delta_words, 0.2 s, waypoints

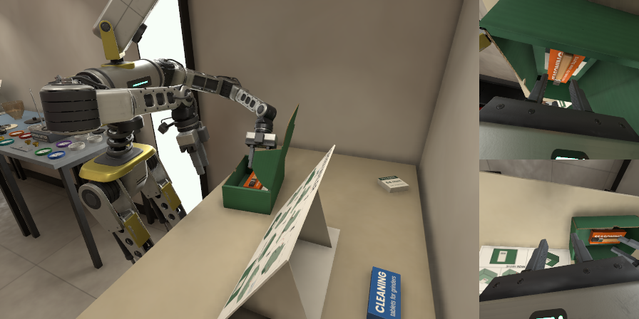R -126 365 724, 21 98 -3, 11 1 99, 45. L 45 461 897, -21 79 -58, 94 0 -34, 42. Base. Camera 548, -2 43 90, 100 4 0

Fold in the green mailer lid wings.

R right 60 up 20 away 10 tipnear 1 cw 3 tipright 10 L up 50 away 10 tipaway 4 ccw 2 open 8 B500500500
